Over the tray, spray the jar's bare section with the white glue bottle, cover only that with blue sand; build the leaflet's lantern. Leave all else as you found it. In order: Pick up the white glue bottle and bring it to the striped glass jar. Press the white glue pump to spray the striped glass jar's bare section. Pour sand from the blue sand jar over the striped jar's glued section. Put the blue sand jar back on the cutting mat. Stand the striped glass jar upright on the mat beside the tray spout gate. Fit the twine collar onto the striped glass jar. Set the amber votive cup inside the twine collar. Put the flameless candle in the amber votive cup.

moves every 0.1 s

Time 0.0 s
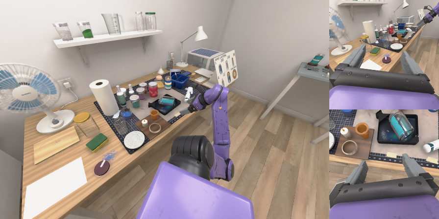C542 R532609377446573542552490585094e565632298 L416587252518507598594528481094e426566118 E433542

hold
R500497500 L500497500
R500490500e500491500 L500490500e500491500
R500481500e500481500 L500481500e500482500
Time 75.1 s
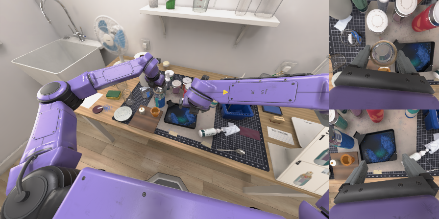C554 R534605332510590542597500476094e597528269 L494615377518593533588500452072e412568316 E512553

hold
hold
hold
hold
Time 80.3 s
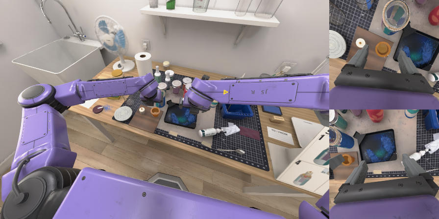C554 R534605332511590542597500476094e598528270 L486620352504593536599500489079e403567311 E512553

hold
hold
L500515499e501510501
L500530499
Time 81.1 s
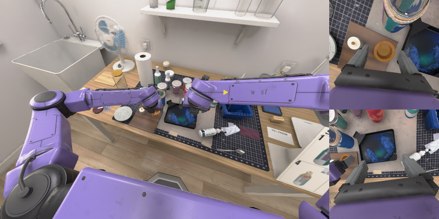C554 R534605332511590542597500476094e598528270 L486636352504593536599501488079e403575311 E512553

L500511500
L500505500
hold
hold
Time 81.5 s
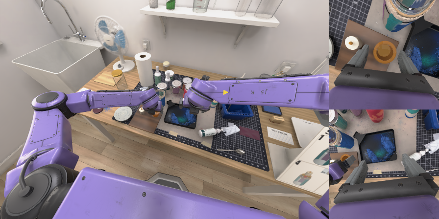C554 R534605332511590542597500476094e598528270 L486638352504593535599501488079e403576311 E512553

L500500500500500500481
hold
hold
hold
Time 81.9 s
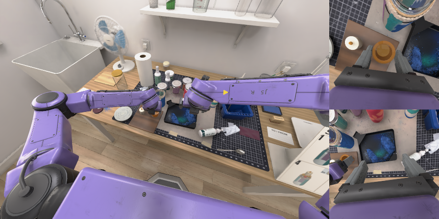C554 R534605332511590542597500476094e598528270 L486638352504593535599501488060e403576311 E512553

L500494500500500500487
L500483500
L500468500
L501455500
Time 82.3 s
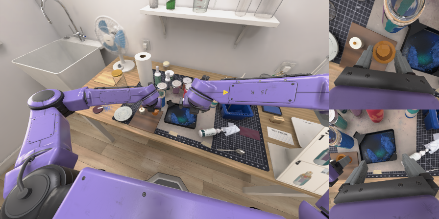C554 R534605332511590542597500476094e598528270 L486631352504593536599501488058e403573311 E512553

L501449501500501500500
L502448504500502500500
L503454512499506500500e504484501
L506462522500511500500
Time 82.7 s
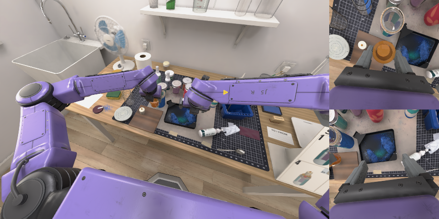C553 R534605332511590542597500476094e598528270 L487612355506594535598501483058e403565311 E512553

L509472531500516500500
L511480537500518500500
L512490541500519500500
L513500544501518499500
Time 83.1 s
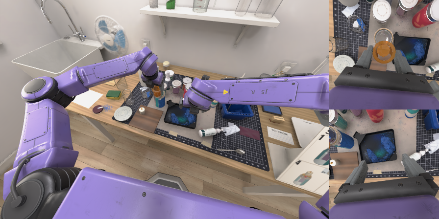C554 R534605332511590542597500476094e598528270 L491605368513594532592501460058e408562314 E512553

L510506537501514499500
L505505522
hold
hold
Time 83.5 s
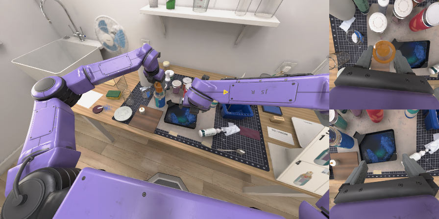C554 R534605332511590542597500476094e598528270 L493607376517593531588500452058e412564316 E512553

hold
hold
L500505500
L500510499500501500500
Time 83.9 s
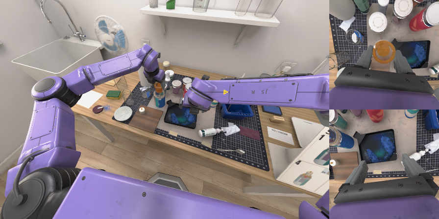C554 R534605332511590542597500476094e598528270 L493608376517593531588500452058e412564316 E512553

L500517499
L500522499
L500525499
L500525500
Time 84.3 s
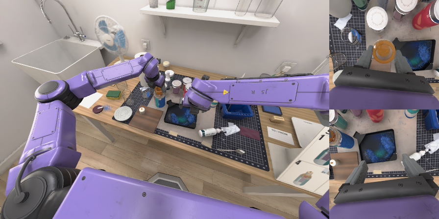C554 R534605332511590542597500476094e598528270 L493616376517593531587500451058e412567316 E512553

L500518500
L500509500
L500503499
L500502499500500500514
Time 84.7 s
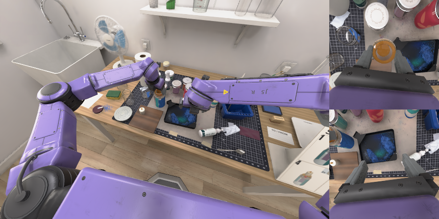C554 R534605332511590542597500476094e598528270 L493620376517593531587500451060e411569316 E512553

hold
hold
hold
L500497500500500500503
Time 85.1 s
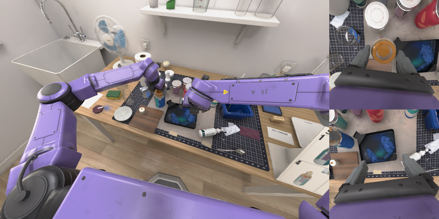C554 R534605332511590542597500476094e598528270 L493620376517593531587500451075e411569316 E512553

L500485500
L499472500500499500500
L495465496499497500500
L487469491499495501500e490489494
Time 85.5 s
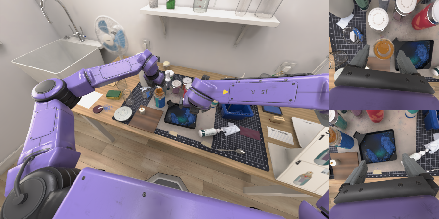C554 R534605332511590542597500476094e598528270 L492610375517594531588500453075e411565315 E512553

L473482482497490501500
L460498474496485501477
L453512469495482501500
L453523468495482502467
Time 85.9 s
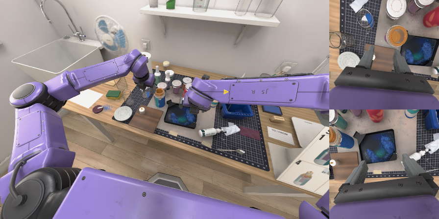C554 R534605332511590542597500476094e598528270 L478609366510595530596499471037e401564310 E512553

L456530469495483502500
L460533471495484502500
L473523481
L487511491498495501500
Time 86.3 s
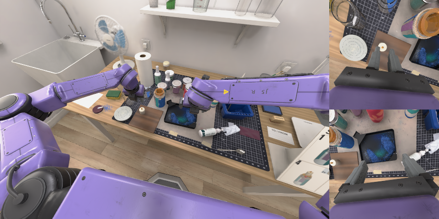C554 R534605332511590542597500476094e598528270 L465619357504596526599500487024e390568301 E512553

L497503498
hold
hold
L500515500
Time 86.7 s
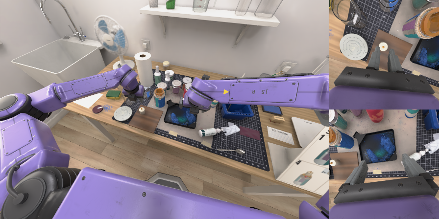C554 R534605332511590542597500476094e598528270 L464620356503597526599500488024e390568301 E512553

L500531500
L500542500
L500540501
L500531500500500500500
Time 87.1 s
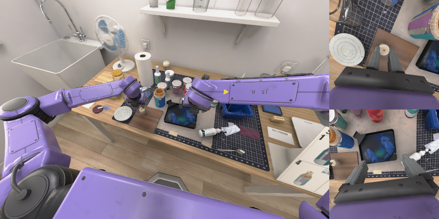C554 R534605332511590542597500476094e598528269 L464634357503597526599500488024e390572301 E512553

L500520499
L500510500
hold
hold
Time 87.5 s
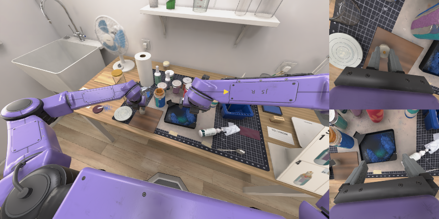C554 R534605332511590542597500476094e598528270 L464638357503597526599500488024e391574302 E512553

L500500500
L500500500500500500484
hold
hold
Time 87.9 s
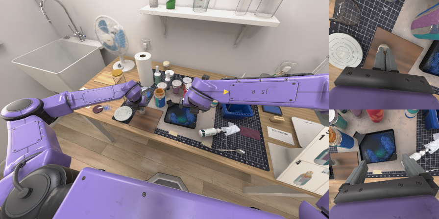C554 R534605332511590542597500476094e598528270 L464638357503597526599500488007e391574302 E512553

hold
L500492500
L500478500
L500462500e498490499
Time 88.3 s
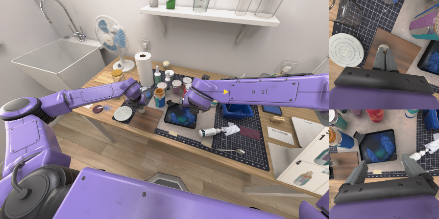C554 R534605332511590542597500476094e598528269 L464633357503597526599500488007e390573301 E512553

L501451500e499488499
L505447502500502500500
L512449508500505500500
L523455515499510500500
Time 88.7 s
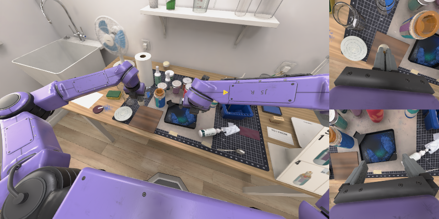C553 R534605332511590542597500476094e598528270 L467615359504597526599500484007e391568302 E512553

L534461523499515500500
L541470527500517500500
L544480529500517500500
L544491529500516500500
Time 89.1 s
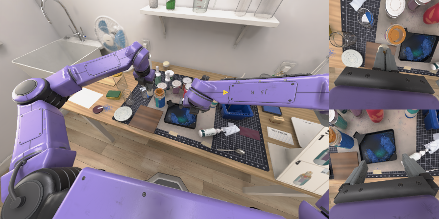C554 R534605332511590542597500476094e598528270 L482604368509597523593500463007e404562311 E512553

L543501530501515500500
L534506524501511500500
L519505513501506500500
hold
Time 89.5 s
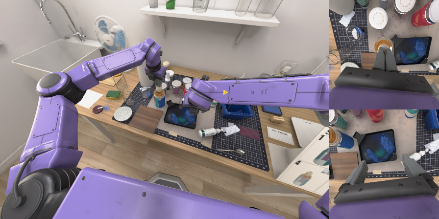C554 R534605332511590542597500476094e597528270 L493605376511597522588501452007e417561317 E512553

L500501500
L499500500501500499500
hold
hold
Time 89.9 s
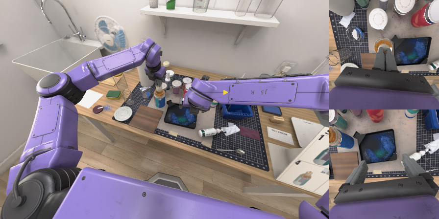C554 R534605332511590542597500476094e598528270 L493605376512597523587500452007e417561317 E512553

L500504500
L500508500
L500516500500500499500
L500522501
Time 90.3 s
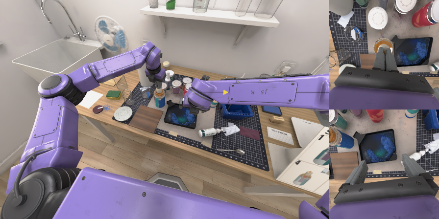C554 R534605332511590542597500476094e598528270 L493609376513597523588500452007e417563317 E512553

L500526500
L501526500
L501519499
L500512500
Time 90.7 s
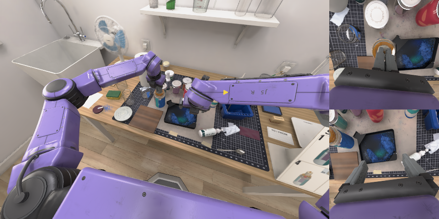C554 R534605332511590542597500476094e598528270 L494618376513597522587499452007e416567318 E512553

L500506500
L500503500500500500505
L500501500
hold
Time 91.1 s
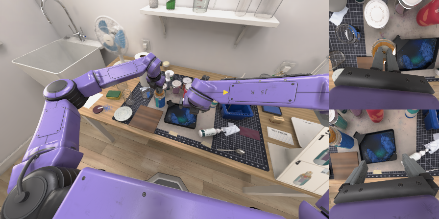C554 R534605332511590542597500476094e598528270 L493619376513597523587499452012e416568318 E512553

hold
L500499500
L500491500
L500480499
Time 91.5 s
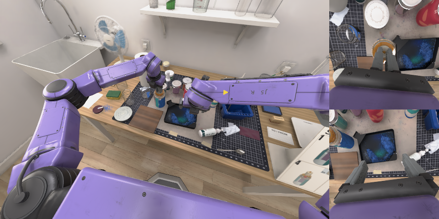C554 R534605332511590542597500476094e598528270 L493617376513597523587499452012e416567318 E512553

L500469499
L499463498e501486499
L493463492
L485466484500500500508
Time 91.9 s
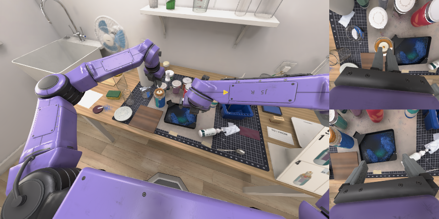C554 R534605332511590542597500476094e598528270 L492604374513596523587499452012e415562317 E512553

L474471474501500500500
L466476465502500499525
L461482460504500498500
L460488458506499497524
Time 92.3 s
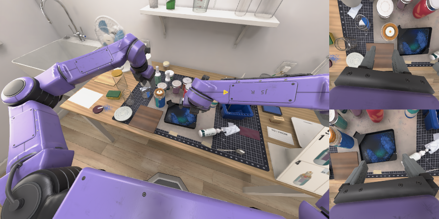C554 R534605332510590542597500476094e598528270 L479596362515595527587500452060e401559309 E512553

L460491458507499496500
L460492458508500496524
L459491458508500496500
L462493460507500496500
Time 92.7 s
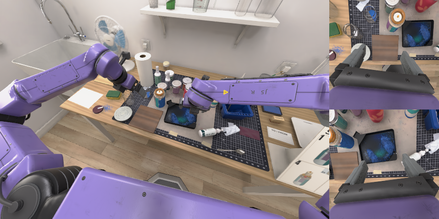C554 R534605332510590542597500476094e598528270 L464592346520590538588500452094e382563291 E512553

L474495473504500497500
L489498487
hold
hold
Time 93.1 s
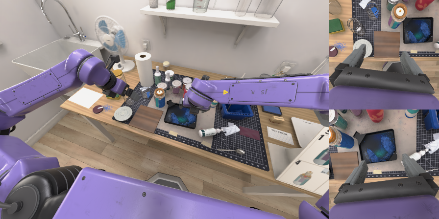C554 R534605332511590542597500476094e598528270 L460591341522589540588500452094e376565281 E512553

hold
hold
hold
hold
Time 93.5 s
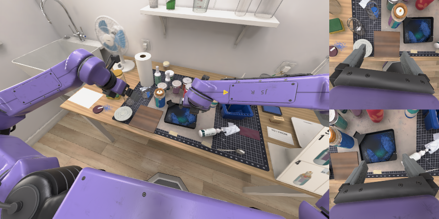C553 R534605332511590542597500476094e598528270 L460591341522589540588500452094e376565282 E512553

hold
hold
hold
hold
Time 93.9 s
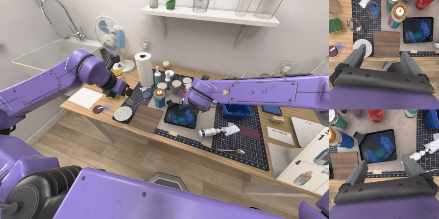C554 R534605332511590542597500476094e598528270 L460591341522589540588500452094e376565281 E512553

hold
hold
hold
hold
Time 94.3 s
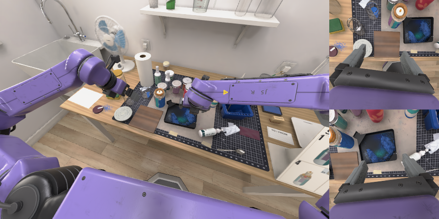C554 R534605332511590542597500476094e598528270 L460591341522589540588500452094e376565281 E512553

done
